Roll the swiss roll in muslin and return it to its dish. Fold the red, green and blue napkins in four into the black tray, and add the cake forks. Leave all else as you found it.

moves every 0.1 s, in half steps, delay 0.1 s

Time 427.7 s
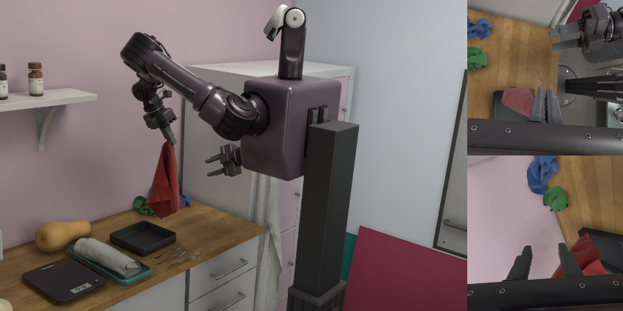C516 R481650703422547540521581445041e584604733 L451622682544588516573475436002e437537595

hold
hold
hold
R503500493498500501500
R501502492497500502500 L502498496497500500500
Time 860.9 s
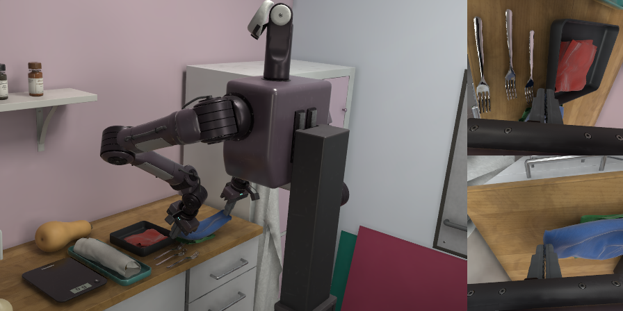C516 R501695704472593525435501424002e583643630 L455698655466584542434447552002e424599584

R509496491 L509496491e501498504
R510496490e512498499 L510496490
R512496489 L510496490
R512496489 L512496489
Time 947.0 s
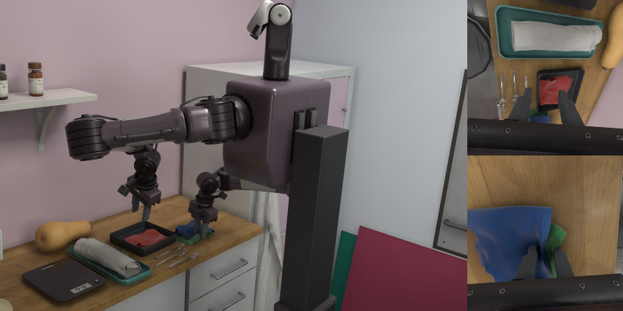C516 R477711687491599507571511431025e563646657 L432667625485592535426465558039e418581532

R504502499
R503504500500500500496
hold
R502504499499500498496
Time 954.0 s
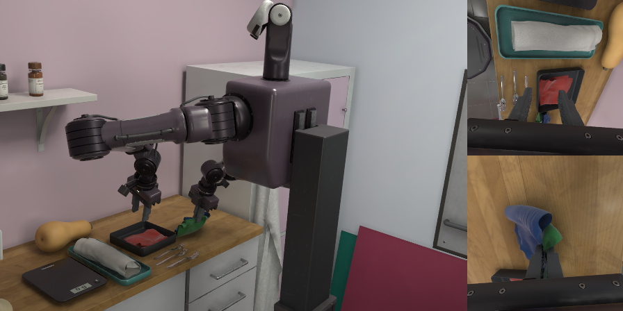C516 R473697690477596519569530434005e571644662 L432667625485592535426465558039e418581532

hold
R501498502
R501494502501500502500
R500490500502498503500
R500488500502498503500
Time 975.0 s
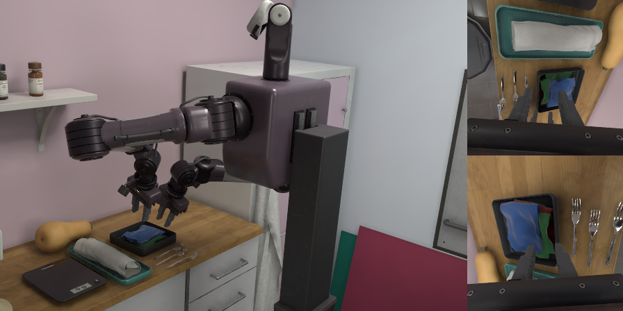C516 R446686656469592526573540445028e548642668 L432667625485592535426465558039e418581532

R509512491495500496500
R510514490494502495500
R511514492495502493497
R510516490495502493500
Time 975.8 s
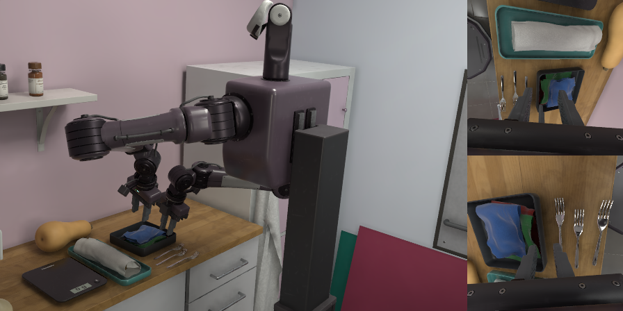C516 R449693652478596518575528440025e549644659 L432667625485592535426465558039e418581532

R510520493493502493497
R507518495495502493500
R508518497495500493500
R506518498494500495500
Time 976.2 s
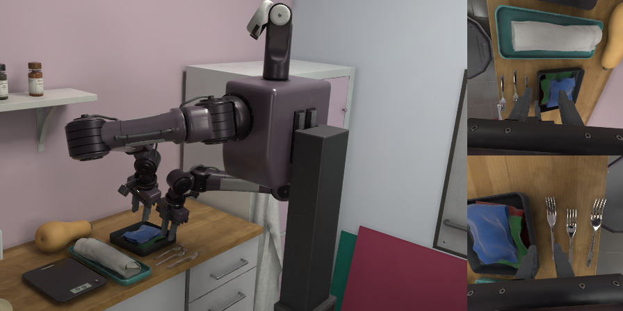C516 R451698650484598513576521439024e548645655 L432667625485592535426465558039e418581532

R504520499494502495500
R503522500495502493500
R502524499495500493500
R503524498495500496500
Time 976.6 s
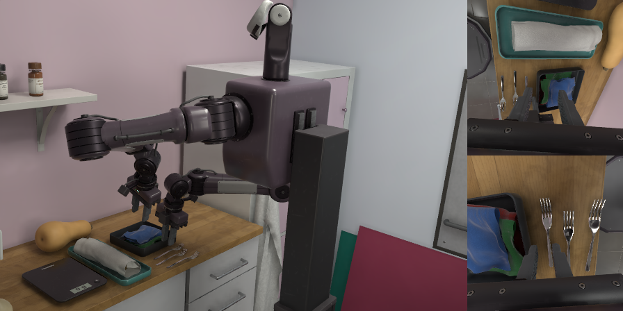C516 R451702650489599510576515437022e546645653 L432667625485592535426465558039e418581532

R504522499495500496500
R504520499497500495500
R503516500
R503514500
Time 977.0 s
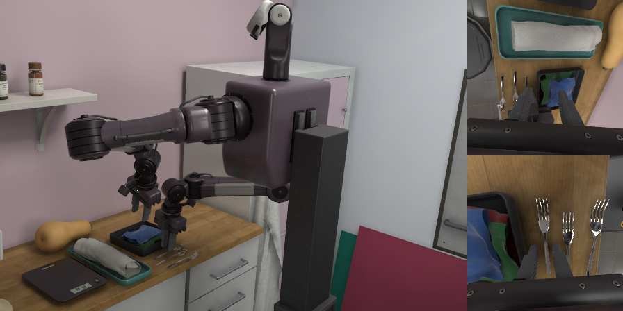C516 R451707650493600506577510437022e544645652 L432667625485592535426465558039e418581532

R503512500
R503510500
R503508500
R503506500
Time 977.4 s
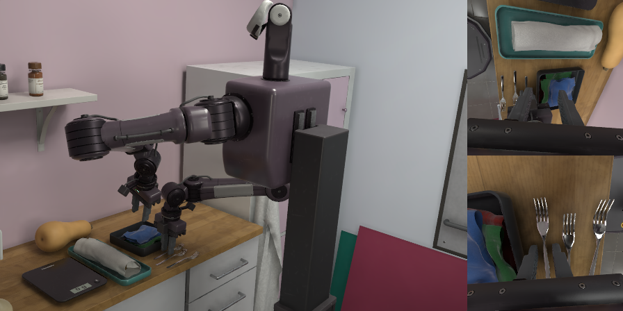C516 R451710650493600506577509437022e543644653 L432667625485592535426465558039e418581532

R503504500
hold
hold
R503498500498500501496
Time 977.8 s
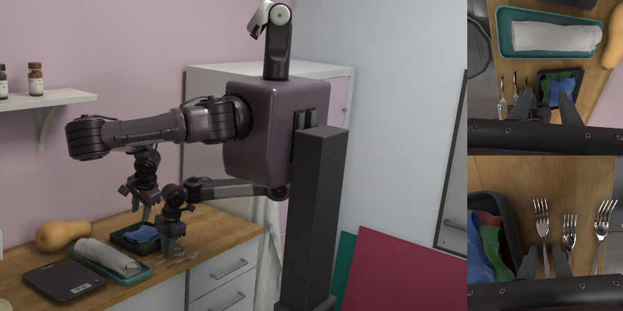C516 R451712650493600506577510437022e543644653 L432667625485592535426465558039e418581532

hold
R502498499500500500500
hold
R503500500500500500496
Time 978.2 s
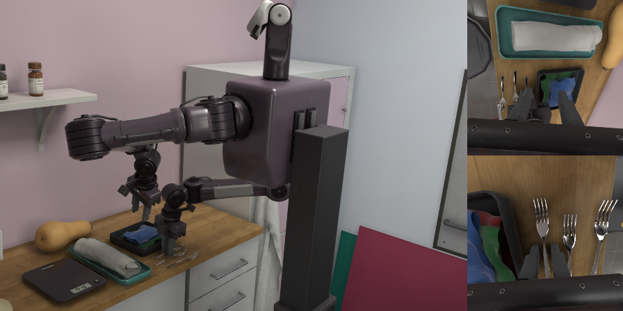C516 R451712650493600506577509437018e543644653 L432667625485592535426465558039e418581532

hold
R503498500500500500496
hold
R503500500
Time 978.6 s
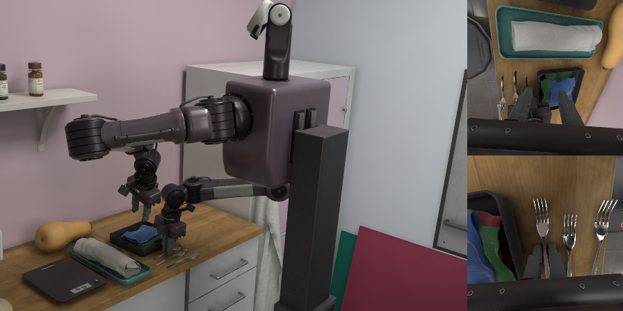C516 R451712650493600506577509437010e543644653 L432667625485592535426465558039e418581532

hold
R503498500500500500497
hold
R503498500500500500497
hold
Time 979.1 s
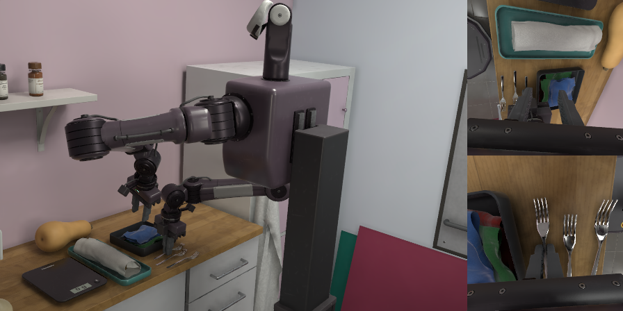C516 R451712650493600506577509437004e543644653 L432667625485592535426465558039e418581532

hold
R504498499500500500505
hold
hold
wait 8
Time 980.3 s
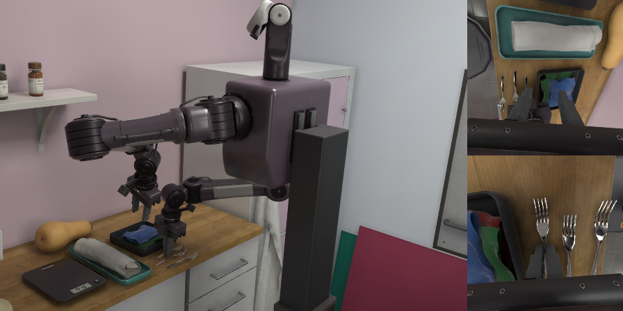C516 R451712650493600506577509437005e543644653 L432667625485592535426465558039e418581532

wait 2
R502494499
R502490499
R503488500
R503488500
R503488500
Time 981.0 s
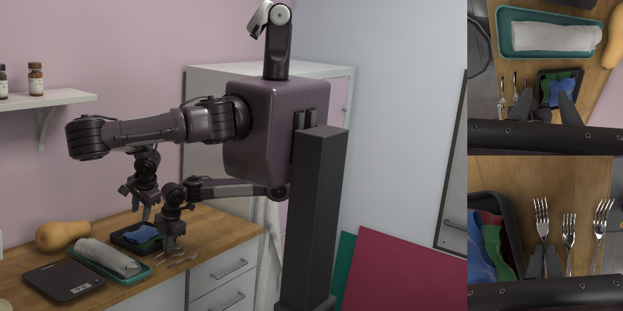C516 R451710650493600506577509437005e543644652 L432667625485592535426465558039e418581532

R503486500
R503484500
R503486500
R503486500501500502500
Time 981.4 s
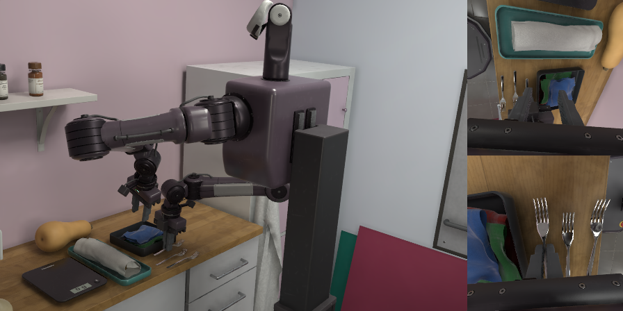C516 R451707650493600506577509437005e543645651 L432667625485592535426465558039e418581532

R501484502
R501482502501500502500
R500480503502500503500
R498480504502500503500
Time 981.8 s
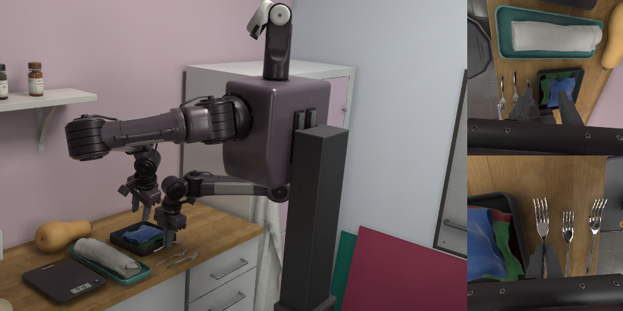C516 R451704650492600506577510437005e544645651 L432667625485592535426465558039e418581532

R499480506502500503500
R498478504503500505500
R500482503503500505500
R500486503502500503500
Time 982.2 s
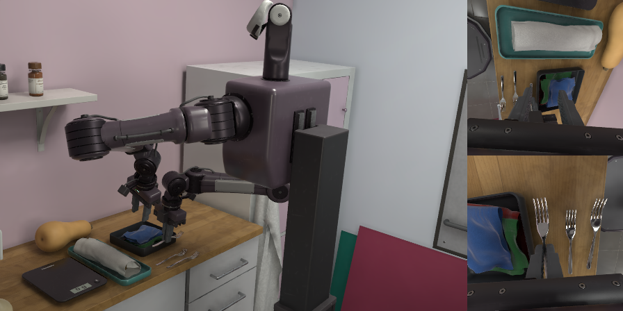C516 R450700651489599508576514437005e545645651 L432667625485592535426465558039e418581532

R500490503501500502500
R501492502501500502500
hold
R503498500
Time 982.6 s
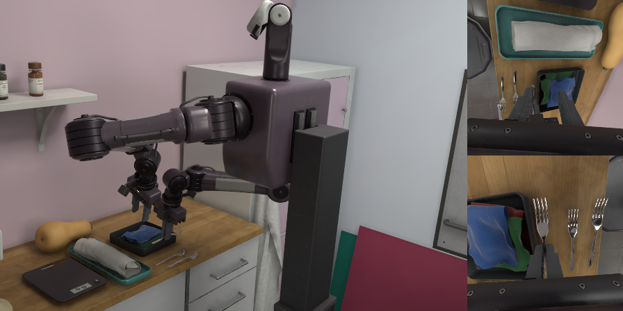C516 R449698652488599510576516437005e545645652 L432667625485592535426465558039e418581532

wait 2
R501498502
R498498504
R491498509
R486498512
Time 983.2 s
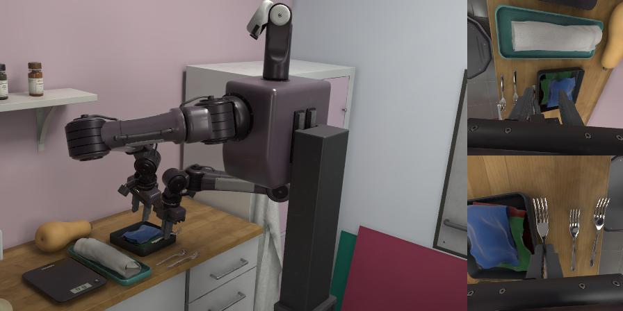C516 R449698652488599510576516437005e544645652 L432667625485592535426465558039e418581532

R483498514501498502500
R480498517
R477496519
R474496523
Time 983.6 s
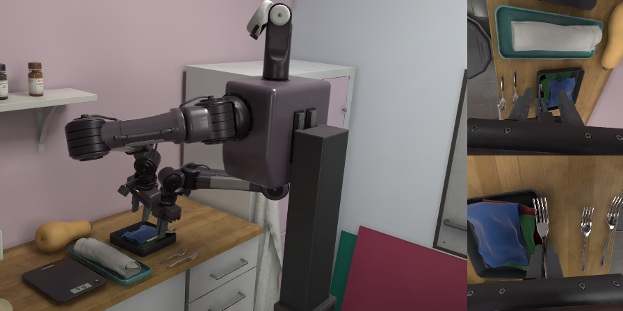C516 R443698656487599510577516438005e539643654 L432667625485592535426465558039e418581532

R473496521501498502500
R472496522
R470496526502498499500
R470496526502498499500
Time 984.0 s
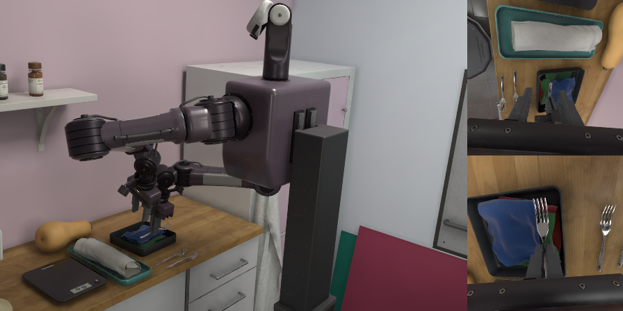C516 R437697661487599511577517439005e534641655 L432667625485592535426465558039e418581532

R470496523501498502500
R472496522501498502500
R473496521501498502500
R475496520
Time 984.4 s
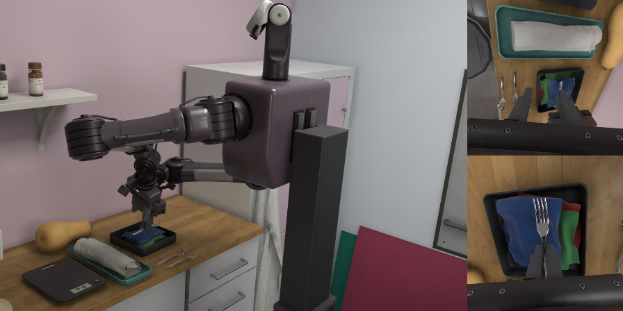C516 R430697666487598511578517440005e527637658 L432667625485592535426465558039e418581532

R479496519500498500500
R481496518
R485498513
R490498510501500502500
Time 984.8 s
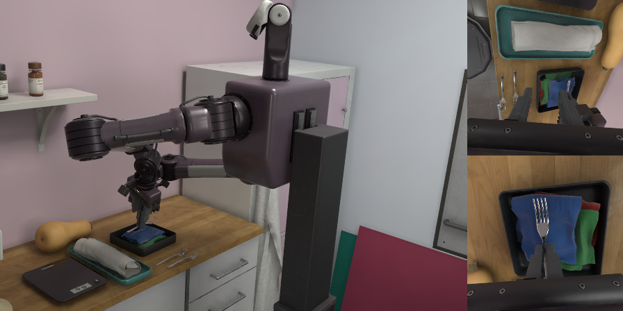C516 R424697670487599511579517441005e521633660 L432667625485592535426465558039e418581532

R493498507
R495502506
R496506505
R497510507
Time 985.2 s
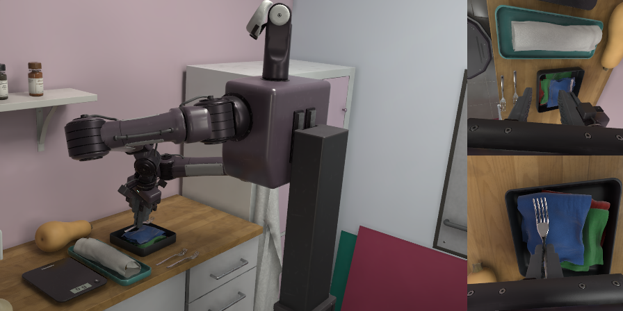C516 R422697672486598511579518441005e518631661 L432667625485592535426465558039e418581532

R498512504
R498512504
R500510503
R503508500
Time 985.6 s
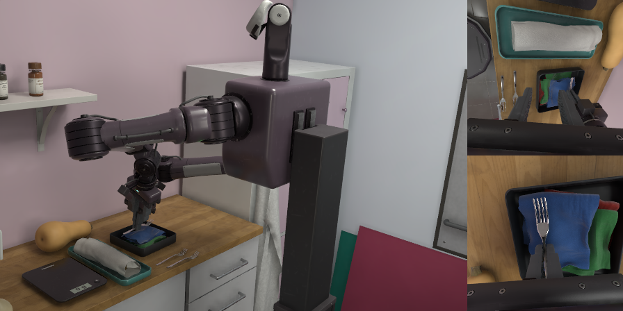C516 R420701673486598512579518441005e516629661 L431667625485592535426465558039e418581532

R503508500
R503508500
R504506499
R504504499
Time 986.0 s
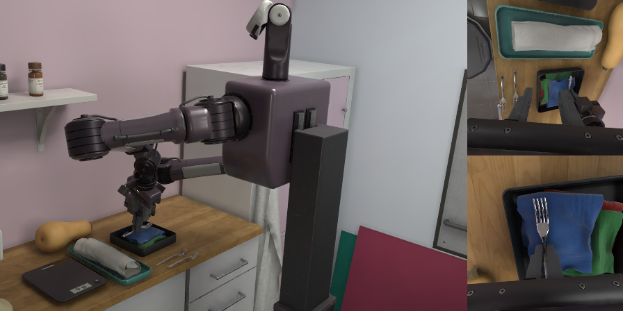C516 R420703673486598511579518441005e515629662 L432667625485592535426465558039e418581532

R504506499
R503506500
R503504500
R504502499
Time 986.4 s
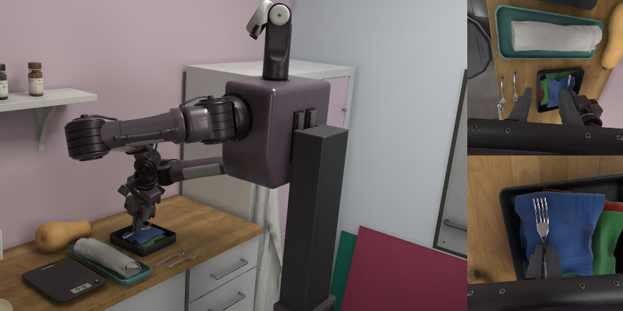C516 R420705673486598511579518441005e515628662 L432667625485592535426465558039e418581532

hold
R504500499
hold
hold
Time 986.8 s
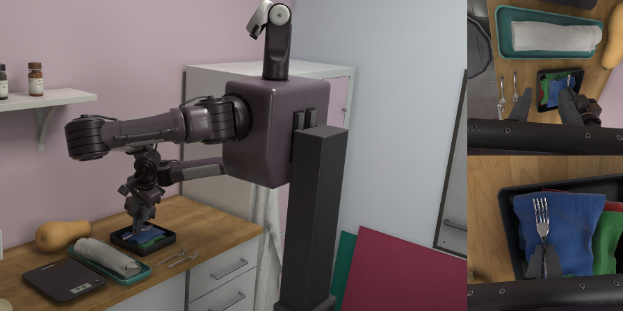C516 R420705673486598511579518441005e515628661 L432667625485592535426465558039e418581532

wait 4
R506496501
hold
hold
hold
R503500500
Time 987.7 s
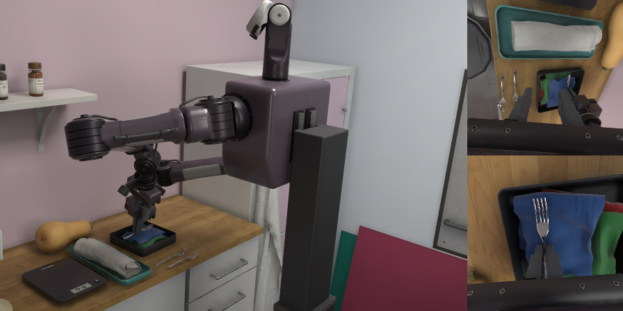C516 R421705673486598511579518441005e515629662 L432667625485592535426465558039e418581532

hold
R503500500
R504502499500500500510
R504500499500500500505
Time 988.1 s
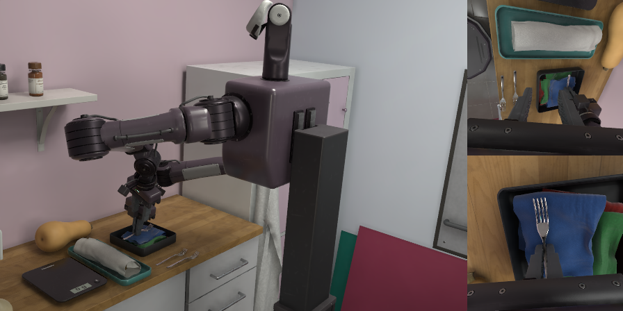C516 R420706673486598511579518441005e515628662 L432667625485592535426465558039e418581532

hold
hold
hold
hold
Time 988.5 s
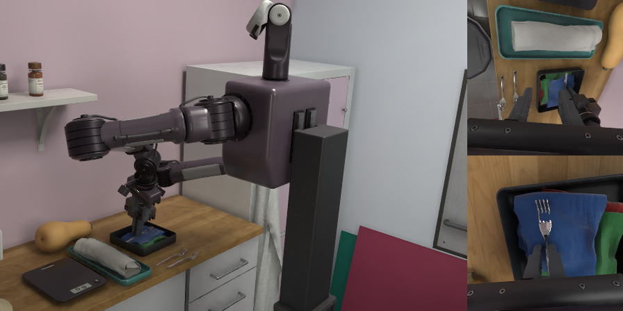C516 R421706673486598511579518441009e515628661 L432667625485592535426465558039e418581532

R503498500500500500506
hold
hold
R504498499
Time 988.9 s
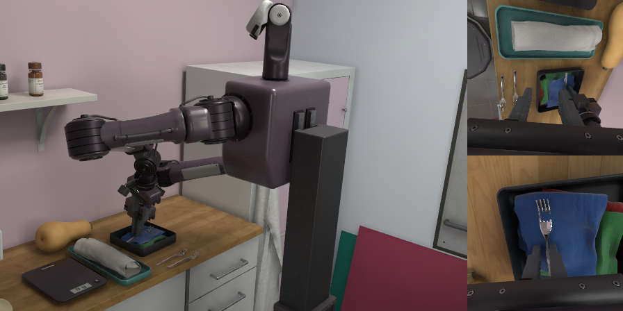C516 R420706673486598511579518441015e514628661 L432667625485592535426465558039e418581532

R504498499498500501507
hold
hold
hold
